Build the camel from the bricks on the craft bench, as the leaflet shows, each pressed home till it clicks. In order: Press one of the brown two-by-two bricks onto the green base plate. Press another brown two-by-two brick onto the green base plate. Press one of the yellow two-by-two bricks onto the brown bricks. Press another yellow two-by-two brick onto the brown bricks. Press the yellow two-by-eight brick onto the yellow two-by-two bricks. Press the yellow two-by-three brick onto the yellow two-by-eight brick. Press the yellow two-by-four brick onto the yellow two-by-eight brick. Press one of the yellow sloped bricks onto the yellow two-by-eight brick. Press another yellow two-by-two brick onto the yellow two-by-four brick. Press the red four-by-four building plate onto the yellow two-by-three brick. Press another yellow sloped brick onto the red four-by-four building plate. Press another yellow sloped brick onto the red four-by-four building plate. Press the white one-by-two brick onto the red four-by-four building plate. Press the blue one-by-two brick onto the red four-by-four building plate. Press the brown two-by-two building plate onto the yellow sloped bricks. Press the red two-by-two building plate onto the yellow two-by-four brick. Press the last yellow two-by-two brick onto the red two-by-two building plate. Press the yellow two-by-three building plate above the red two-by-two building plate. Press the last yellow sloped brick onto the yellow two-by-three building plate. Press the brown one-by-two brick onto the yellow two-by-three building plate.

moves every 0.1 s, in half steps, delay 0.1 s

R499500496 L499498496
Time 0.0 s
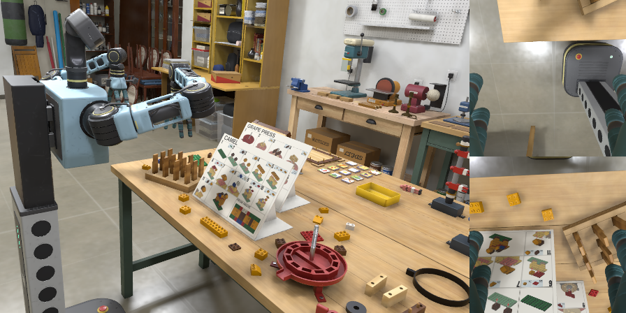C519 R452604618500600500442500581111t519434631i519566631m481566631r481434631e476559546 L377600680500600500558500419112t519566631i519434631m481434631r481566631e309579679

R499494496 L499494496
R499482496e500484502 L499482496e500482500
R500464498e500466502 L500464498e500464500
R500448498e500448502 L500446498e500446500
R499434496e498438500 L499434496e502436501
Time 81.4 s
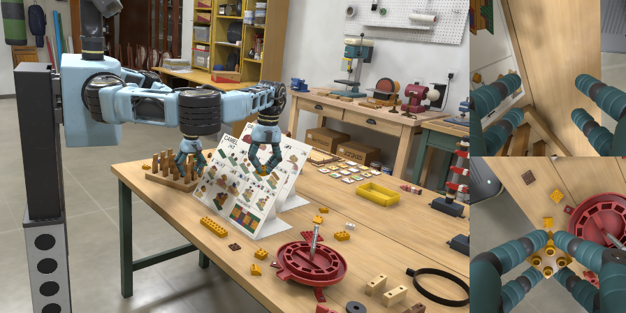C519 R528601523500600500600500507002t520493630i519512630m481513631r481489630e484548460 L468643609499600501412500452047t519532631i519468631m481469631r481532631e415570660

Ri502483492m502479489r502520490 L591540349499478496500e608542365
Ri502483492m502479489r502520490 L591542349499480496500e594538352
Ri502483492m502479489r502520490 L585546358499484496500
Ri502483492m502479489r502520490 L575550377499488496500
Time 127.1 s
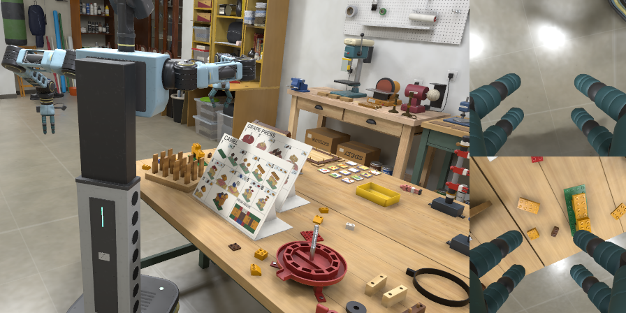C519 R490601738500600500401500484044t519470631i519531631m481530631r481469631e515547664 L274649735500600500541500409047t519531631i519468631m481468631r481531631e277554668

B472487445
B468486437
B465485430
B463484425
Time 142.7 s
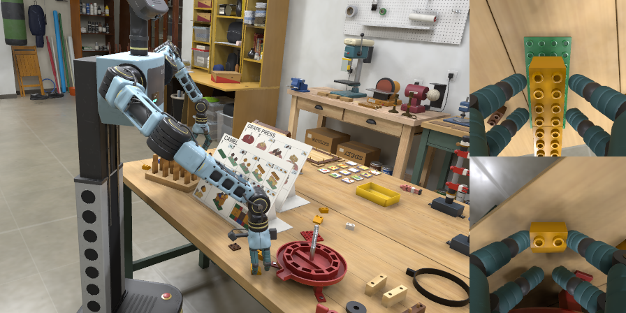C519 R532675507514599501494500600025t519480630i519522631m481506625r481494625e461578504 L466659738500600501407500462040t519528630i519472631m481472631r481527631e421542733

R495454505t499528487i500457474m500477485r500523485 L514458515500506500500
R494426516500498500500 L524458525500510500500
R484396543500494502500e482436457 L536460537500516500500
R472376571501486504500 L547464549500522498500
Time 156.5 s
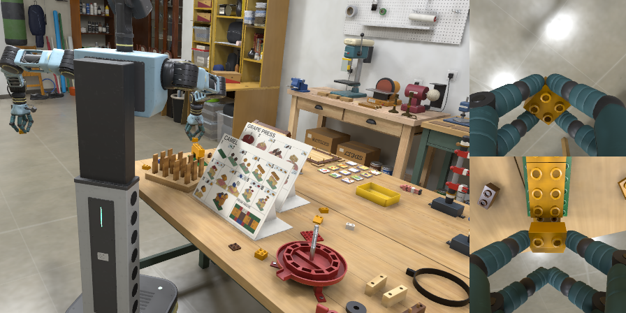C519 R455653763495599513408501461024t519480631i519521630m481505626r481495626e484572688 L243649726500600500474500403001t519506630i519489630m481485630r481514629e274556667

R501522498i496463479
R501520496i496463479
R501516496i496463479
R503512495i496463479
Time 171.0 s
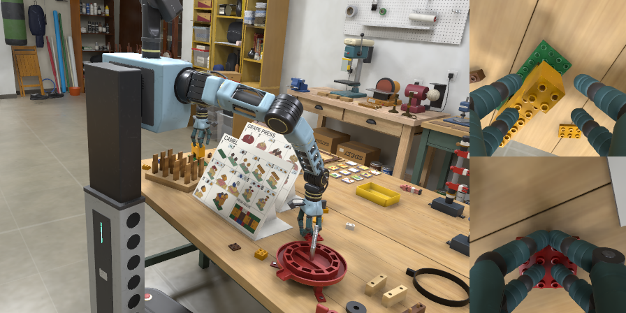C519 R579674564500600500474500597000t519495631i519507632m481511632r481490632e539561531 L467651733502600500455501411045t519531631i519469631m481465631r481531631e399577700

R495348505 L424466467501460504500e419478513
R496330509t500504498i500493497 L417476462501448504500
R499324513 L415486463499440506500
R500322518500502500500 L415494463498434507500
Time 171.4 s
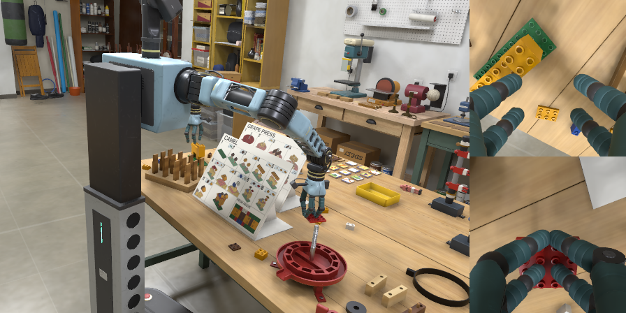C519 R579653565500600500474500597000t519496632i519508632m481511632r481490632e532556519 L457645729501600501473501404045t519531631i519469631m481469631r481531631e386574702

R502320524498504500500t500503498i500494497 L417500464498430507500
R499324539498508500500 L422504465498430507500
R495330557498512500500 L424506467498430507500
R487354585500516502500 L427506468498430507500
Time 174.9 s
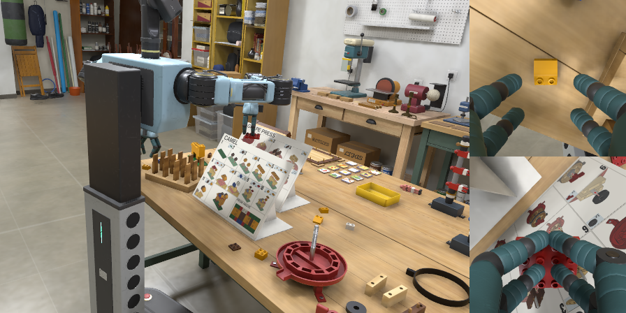C519 R523613665500600500509500600000t519494630i519507630m481511632r481490632e542555591 L405661706495599486594500466045t519531631i519469631m481469631r481531631e345567690

Rt500502499 L494518483
L487540470
L483556465
L486558468
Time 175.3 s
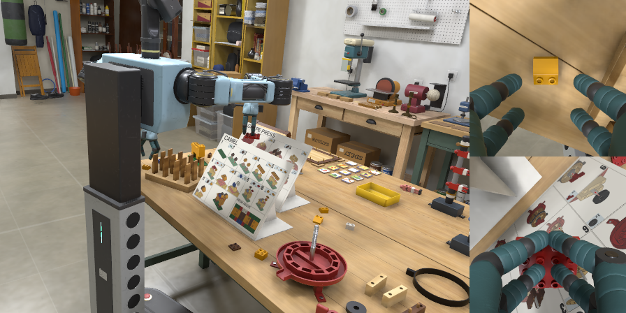C519 R523613665500600500509500600000t519494630i519507630m481511632r481490632e542555591 L403664703495599486594500466045t519531631i519469631m481469631r481531631e345568690

L491550478502498500500
L494540485
L496530491
L498522492
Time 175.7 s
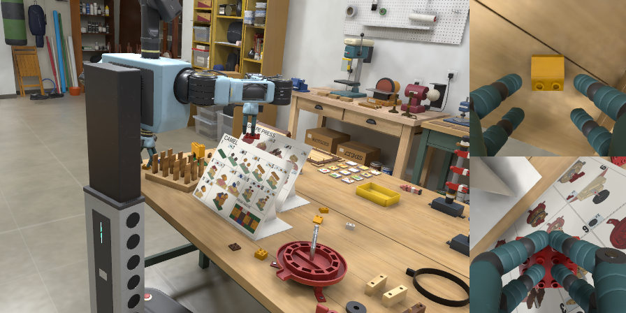C519 R523613665500600500509500600000t519494630i519507630m481511632r481490632e542555591 L402673700495599487594500467045t519531631i519469631m481469631r481531631e346571690

L499512496
hold
hold
hold
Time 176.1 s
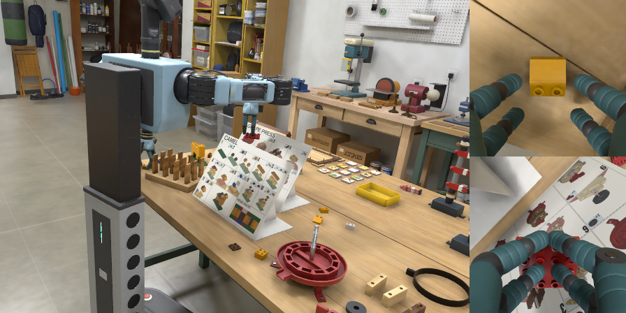C519 R523613665500600500509500600000t519494630i519507630m481511632r481490632e542555591 L402675700496599487594500467045t519531631i519469631m481469631r481531631e347572690

Lt500494500i500505501m500506500r500494501
Lt500488500i500511501m500512500r500488501
Lt500487500i500511500m500513500r500488500
Lt500497500i500506500m500506500r500495500
Lt500492497i500514496m500513496r500487496
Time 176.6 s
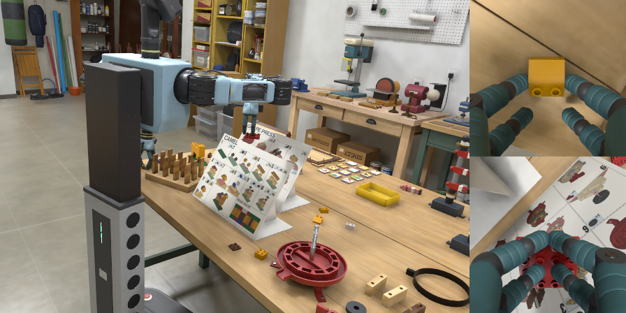C519 R523613665500600500509500600000t519494630i519507630m481511632r481490632e542555591 L402675700496599487594500467028t519521632i519476632m481479631r481521632e347572690

Lt500481491i500530487m500526487r500473487
Lt500472485i500540476m500537477r500462476
Lt500473487m500528482r500471481
Lt500473487i500542475r500477485
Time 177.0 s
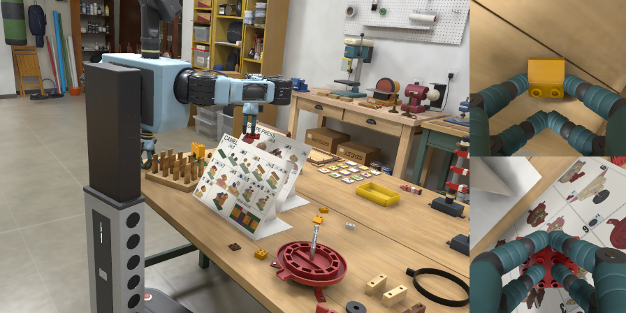C519 R523613665500600500509500600000t519494630i519507630m481511632r481490632e542555591 L402675700496599487594500467025t519519630i519478631m481495625r481505625e347572690

Lt500474488i500542476m500522486r500478486
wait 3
L500492498t500475489i500540477m500521487r500479486
L500480498
L503448497
L508412500
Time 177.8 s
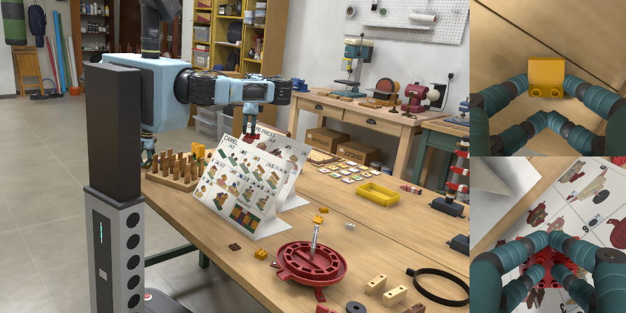C519 R523613665500600500509500600000t519494630i519507630m481511632r481490632e542555591 L402673700496599487594500467025t519519630i519478631m481495626r481505626e347572690

L523376503t500476489i500539478m500520487r500480487
L543354506502500500500m500520488
L575352511506500499500t500476490i500539479m500519488r500480488
L603364517506500499500e545496532
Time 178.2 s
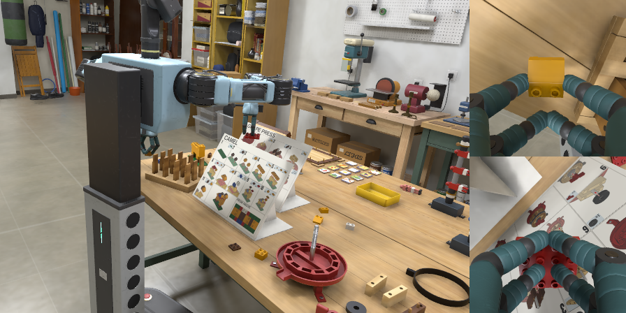C519 R523613665500600500509500600000t519494630i519507630m481511632r481490632e542555591 L406654701496599488594500467025t519519630i519478631m481495626r481505626e343565688

L633392524508502498500
L653418529508500498500
L668442530510500498500t500477490i500538480r500481488
L674460530510500498500i500537480m500518489r500482488
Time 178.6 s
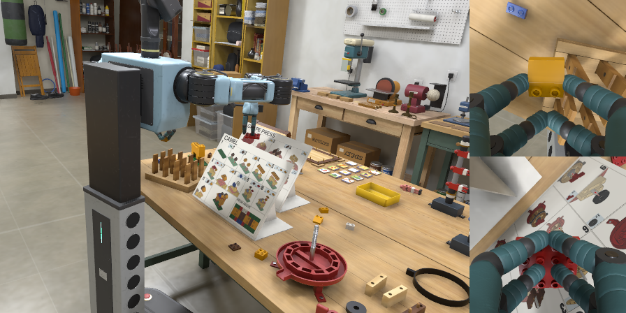C519 R523613665500600500509500600000t519494630i519507630m481511632r481490632e542555591 L427638705497600492594500467025t519519630i519478631m481495626r481505626e352567694

L678476529509500496500
L680486529509500496500e670526525
L680496529509500496500t500478491i500536481m500517490r500483489e677512511
L678502529509500496500
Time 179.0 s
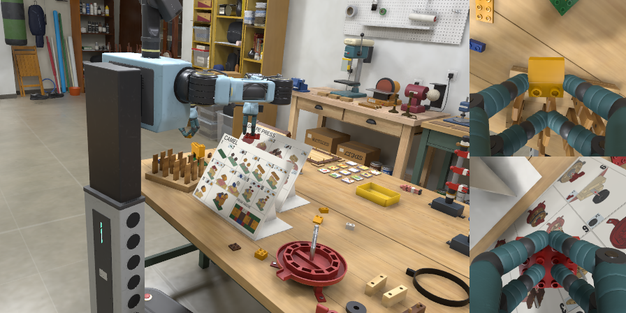C519 R523613665500600500509500600000t519494630i519507630m481511632r481490632e542555591 L455634711498600496594500467025t519519630i519478631m481495626r481505626e377573702

L665510528
L643516523
L603520517
L564520509
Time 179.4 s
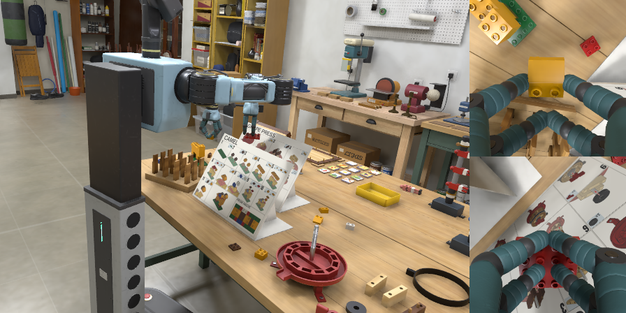C519 R524613665500600500509500600000t519494630i519507630m481511632r481490632e542555591 L481636715499600498594501467025t519519630i519478631m481495626r481505626e405574699

L530516505
hold
hold
hold
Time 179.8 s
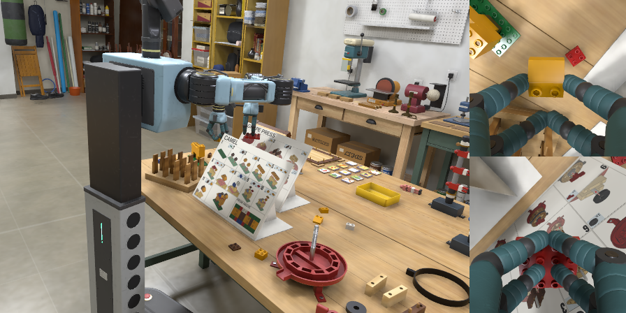C519 R523613665500600500509500600000t519494630i519507630m481511632r481490632e542555591 L487638716499600499594500467025t519519630i519478631m481495626r481505626e414574696

L498500499502500500500
hold
hold
B501502504
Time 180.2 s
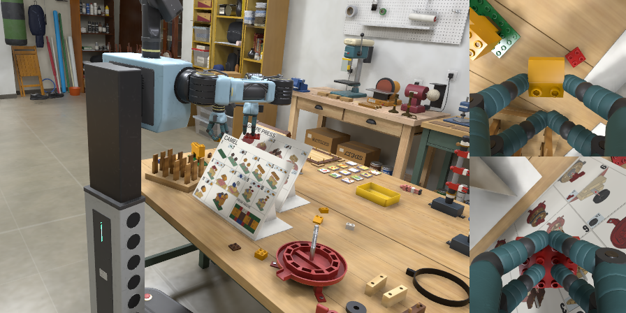C519 R523613665500600500509500600000t519494630i519507630m481511632r481490632e542555591 L487638716500600500594500467025t519519630i519478631m481495626r481505626e414574696

B504507514
B509515528
B513524543
B516531555
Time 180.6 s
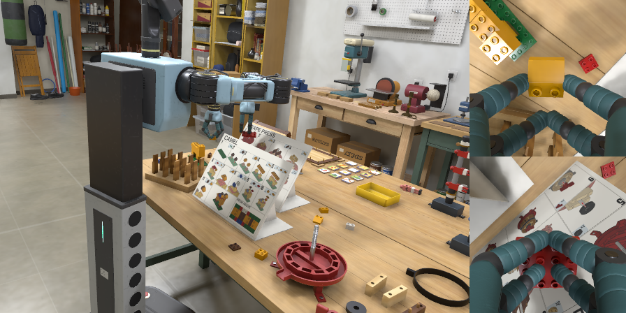C519 R518613674499600501504499600000t519494630i519507630m481511632r481490632e540555599 L479638723499600501596501472025t519519630i519478631m481495626r481505626e408574699

B519536564
B520539570
B521540573
B520539572
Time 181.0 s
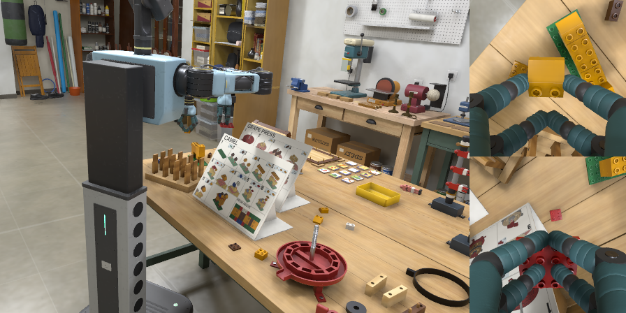C519 R490614709500600500484500599000t519494630i519507630m481511632r481490632e528555636 L442639749500600500600500491025t519519630i519478631m481495626r481505626e380574709

B519537567
B517533559
B514527549
B510519536
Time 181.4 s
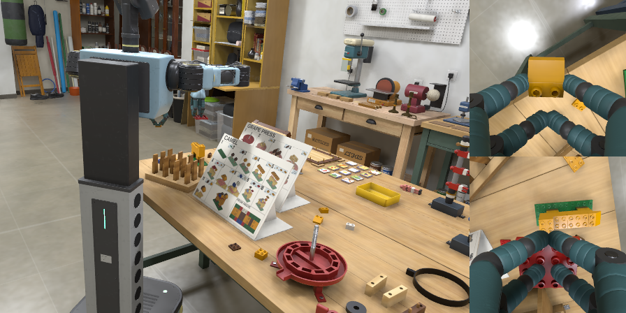C519 R457613735500600500466500594000t519494630i519507630m481511632r481490632e508555672 L402639765500600500599500511025t519519630i519478631m481495626r481505626e348574714

B506511521
hold
hold
hold
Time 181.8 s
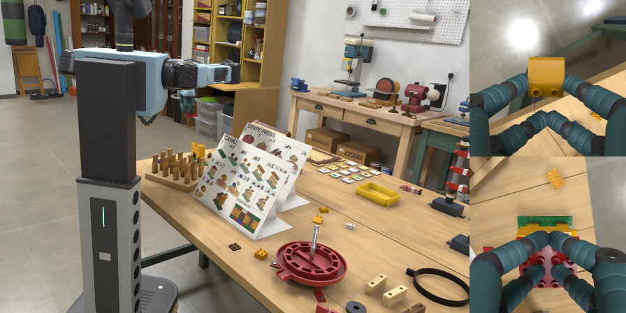C519 R447613740500600500460500592000t519494630i519507630m481511632r481490632e500555684 L391638768500600500599500516025t519519630i519478631m481495626r481505626e336574715

hold
hold
hold
hold
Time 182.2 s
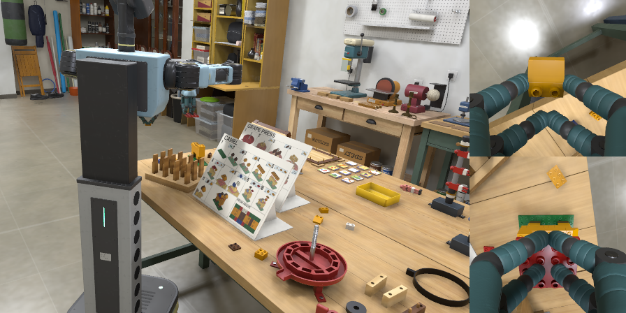C519 R448613740500600500461500592000t519494630i519507630m481511632r481490632e500555683 L392638768500600500599500516025t519519630i519478631m481495626r481505626e337574715

hold
Lt500479492i500537480
hold
hold
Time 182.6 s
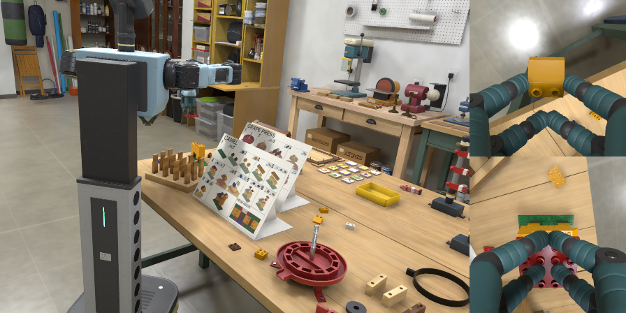C519 R448613740500600500461500592000t519494630i519507630m481511632r481490632e500555683 L392638768500600500599500516025t519519630i519478631m481495626r481505626e337574715

R502494500 L499484494
R504492501 L499464486500502500500
R514500507 L503438460500510500500
R519516512 L506420431500520500500
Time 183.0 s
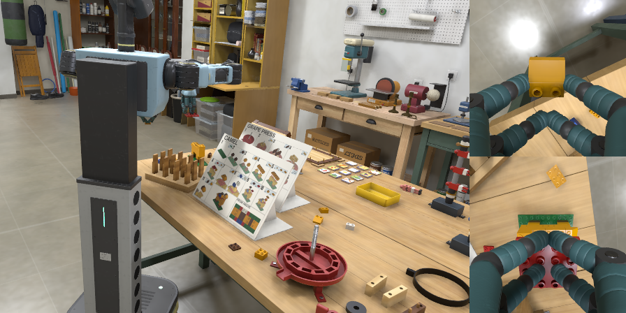C519 R448613741500600500461500592000t519494630i519507630m481511632r481490632e500554683 L392635767500600500599500515025t519519631i519478631m481495626r481505626e336574715

R527540516 L509410393500540500500i500536481m500516490r500484490
R533562519 L511406366500558500500e439476494
R536586522 L511406347498574500500e445472495
R538600522 L511406341498586500500
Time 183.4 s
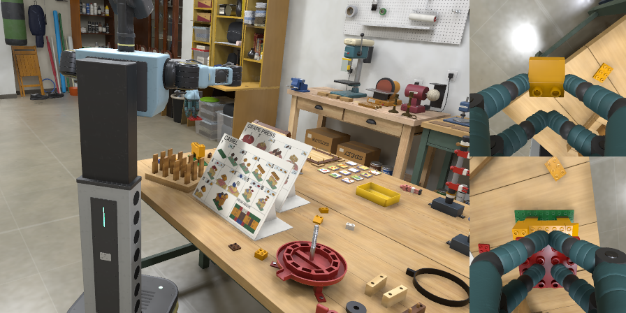C519 R453619744500600500461500592000t519494630i519507630m481511632r481490632e500557683 L394621751500600502600500493025t519519631i519478631m481495626r481505626e327571714

R536608522502502500500 L512408337496592501500
R533606519 L512412335496592501500e488468503
R528596516 L511418333497586503500e500452508
R521584511 L511430331497578503500e509432512
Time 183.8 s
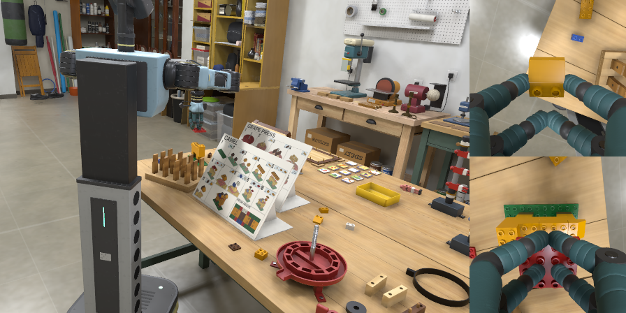C519 R459636747500600499461500592000t519494630i519507630m481511632r481490632e498564684 L396607725501600501585500447025t519519631i519478631m481495626r481505626e321566714

R514568507 L511452339497560503500e522442513
R507552502 L509476358496542501500e527464510
R502532500 L506498396
L503508434
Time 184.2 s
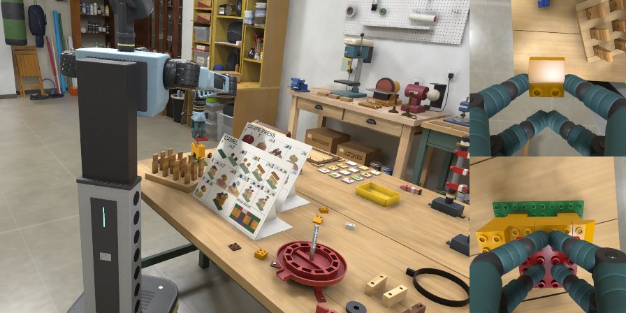C519 R461647749500600500462500592000t519494630i519507630m481511632r481490632e496569684 L398599701500600501564501423025t519519631i519478631m481495626r481505626e323557715

R500506498 L500512465
L500508484498502500500
hold
L501500496
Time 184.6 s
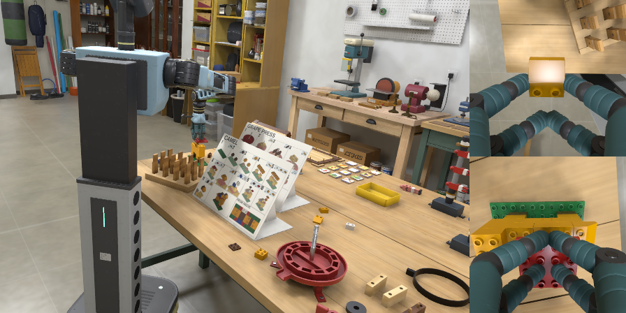C519 R461649749500600500462500592000t519494630i519507630m481511632r481490632e495569684 L398601695500600500562500421025t519519631i519478631m481495626r481505626e326558716

R500498498
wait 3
R496498499 L498500499
hold
hold
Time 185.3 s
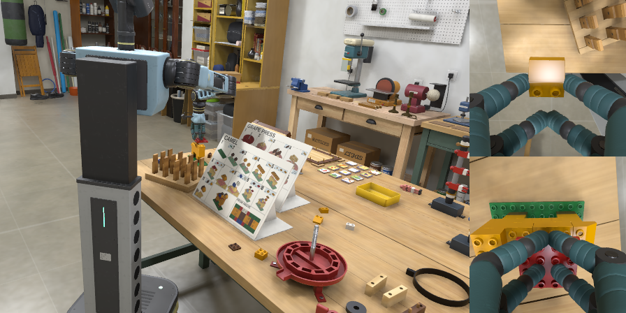C519 R461649749500600500462500592000t519494630i519507630m481511632r481490632e495569684 L398601695500600500561500421025t519519631i519478631m481495626r481505626e326558716

hold
hold
R485500489
R473504482500498498500
R473510482
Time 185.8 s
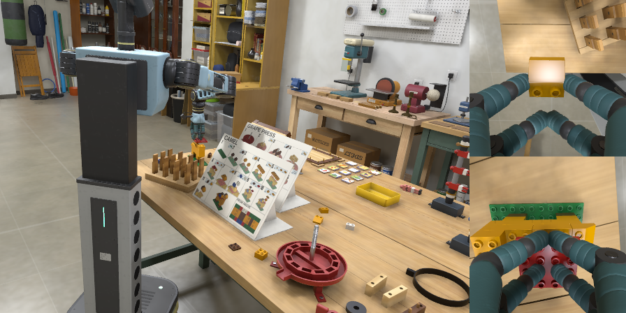C519 R460649749500600500461500592000t519494630i519507630m481511632r481490632e495569684 L398601695500600500561500421025t519519631i519478631m481495626r481505626e326558716

R483514488
R492518494
R497518497
R499516496
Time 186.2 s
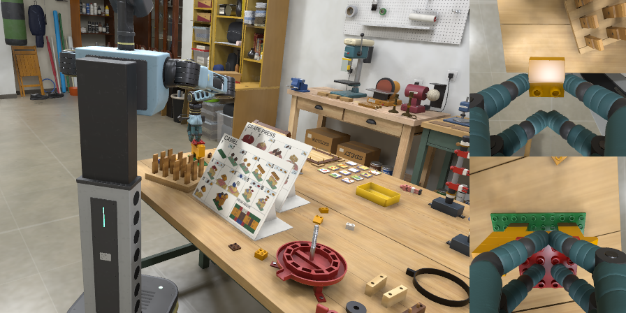C519 R457651747501600500461500592000t519494630i519507630m481511632r481490632e494571685 L398601695500600500561500421025t519519631i519478631m481495626r481505626e326558716

R500510498
R501508498
R500506498
R499508496
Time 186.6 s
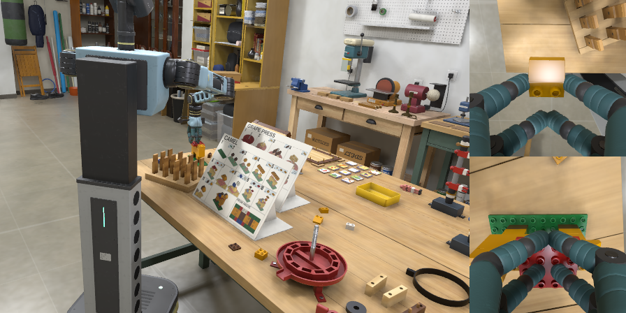C519 R457653747501600500461500592000t519494630i519507630m481511632r481490632e493572685 L398601695500600500561500421025t519519631i519478631m481495626r481505626e326558716

R499512496
R499520496 L498500499
R500526498
R500526498
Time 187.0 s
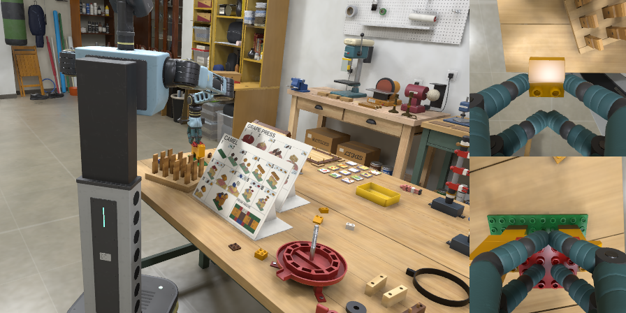C519 R457654747501600501461500592000t519494630i519507630m481511632r481490632e493572685 L398601695500600500561500421025t519519631i519478631m481495626r481505626e326558716

hold
hold
hold
R499510496m500493498
R499502496t500495501i500504500m500499499r500502499
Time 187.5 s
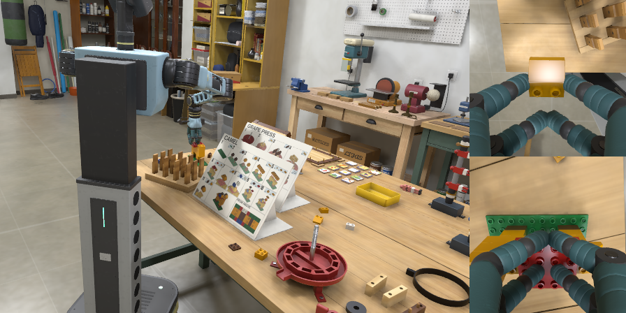C519 R457655747502600501461500592000t519494630i519507630m481510631r481489631e492573685 L398601695500600500561500421025t519519631i519478631m481495626r481505626e325558716

R499498496t500481502i500517501m500511500r500490500
Rt500475501i500525501m500519500r500481500
R499494496t500478500m500521500r500479500 Lt500479492i500536480
R499492496t500488499m500520500r500481500
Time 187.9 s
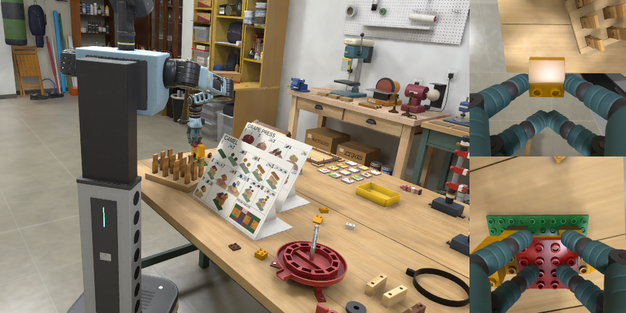C519 R457655747501600500461500592032t519475632i519524632m481517630r481483630e492573685 L398601696500600500561500421025t519519631i519478631m481495626r481505626e325558716

R499488496t500496499m500520500r500480500
R499482496i500501500m500517500r500483500
R500452498t500501500m500504500r500497500
R500416498m500496501r500504501e520460499
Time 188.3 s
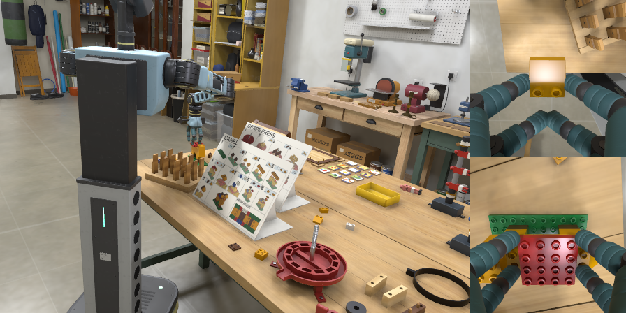C519 R457653747501600500461500592048t519468631i519532631m481537630r481463630e493572685 L398601695500600500561500421025t519520631i519479631m481495626r481505626e325558716

R500374498r500506501e526444498
R499346496r500505500e526434498
R499340496t500501500i500499500e520432499
R500350498e513436501
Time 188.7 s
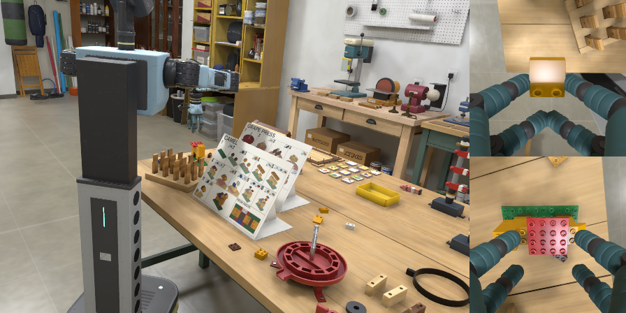C519 R457633747501600501461500592047t519468631i519532631m481532631r481468631e497564684 L398601695500600500561500421025t519520631i519479631m481495626r481505626e325558716

R500382498498500500500m500499500
R500416498
R500452498
hold
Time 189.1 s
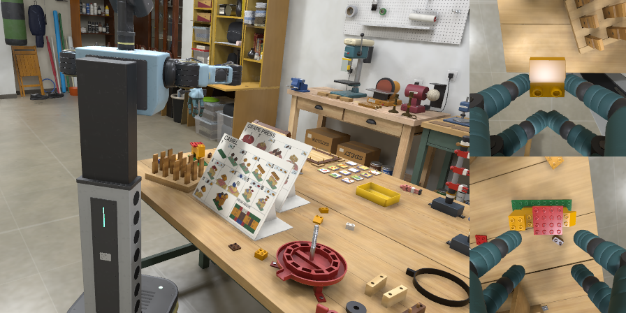C519 R457615747500600500461500592045t519469631i519531632m481531631r481469631e500556683 L398601695500600500561500421025t519520631i519479631m481495626r481505626e325558716

hold
hold
hold
B500499499
B497495491
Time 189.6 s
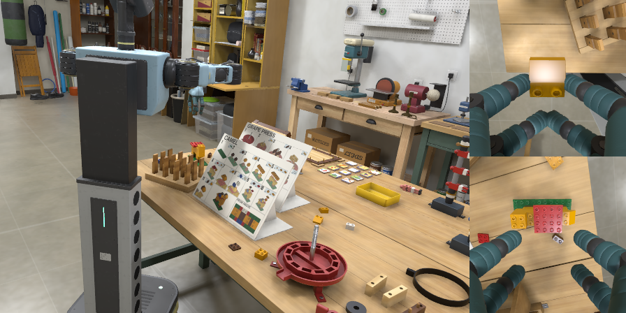C519 R457613747500600500461500592045t519469631i519531632m481531631r481469631e500555683 L398601695500600500561500421025t519520631i519479631m481495626r481505626e325558716

B491488476
B485480460
B480473446
B477468437
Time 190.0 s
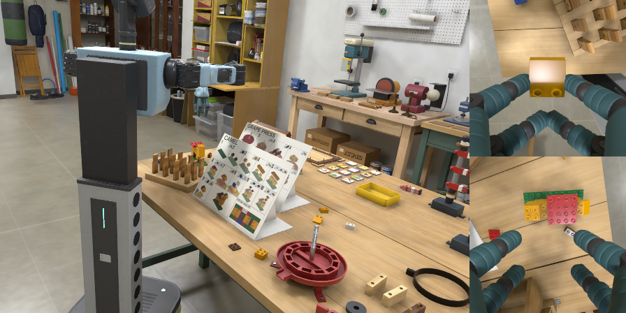C519 R468614740501600499467501594045t519469631i519531632m481531631r481469631e508555672 L405601692501600500556499417025t519520631i519479631m481495626r481505626e336558716

R504498493 B475466432
B475467433
B477470439
B482475450
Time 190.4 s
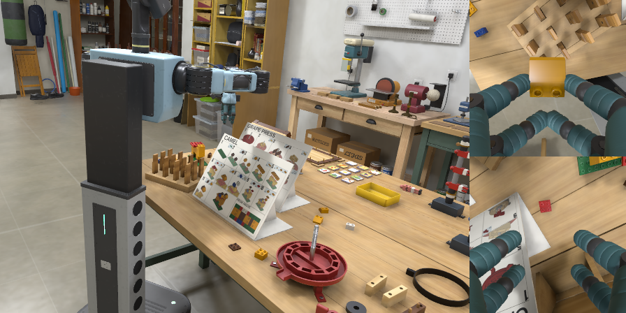C519 R503613709500600500486500599045t519469631i519531632m481531631r481469631e527555636 L432601674500600500539500408025t519520631i519479631m481495626r481505626e367558713

B487482463
B493490479
B498497490
B501501485
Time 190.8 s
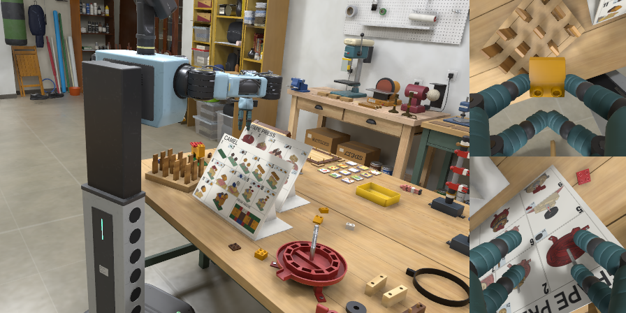C519 R519613688500600500498500600045t519469631i519531632m481531631r481469631e534555614 L445601662500600500528500404025t519520631i519479631m481495626r481505626e384558709

B502502469
B502502453
B502502441
B502502434
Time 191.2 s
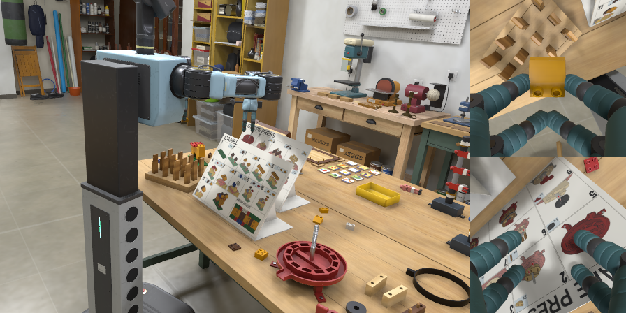C519 R525613681500600499506501600045t519469631i519531632m481531631r481469631e536555605 L449601662500600500520500402025t519520631i519479631m481495626r481505626e394558712

B502502431
B502502434
B502502441
B502501452
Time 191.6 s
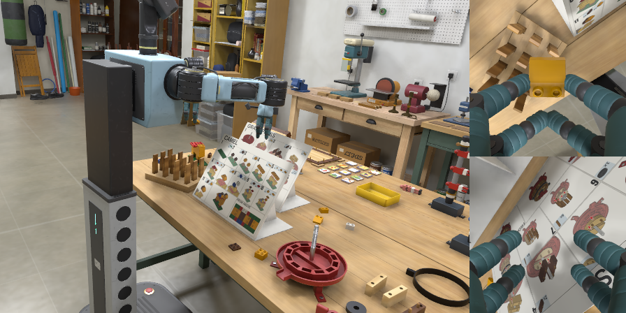C519 R541613658500600500526500597045t519469631i519531632m481531631r481469631e535555582 L462601654500600500500500400025t519520631i519479631m481495626r481505626e418558715

B501501467
B501501483
hold
hold
